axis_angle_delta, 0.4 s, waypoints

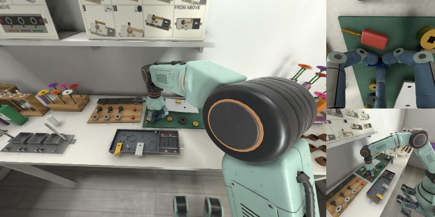R 483 268 11, -6 -1 -100, 87 -49 -5, 13, tips 0 -14 131, 12 5 131, -14 8 132. Base. Head 3 45. Camera 103 214 468, 70 3 -71, 5 -100 0

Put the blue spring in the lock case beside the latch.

position: 0.0 0.0 0.4; gripper: 0.0; thumb: 0.0 0.1 -0.1; index: -0.1 0.2 0.0; middle: 0.6 -0.4 -0.4
base: 0.0 0.0 0.0
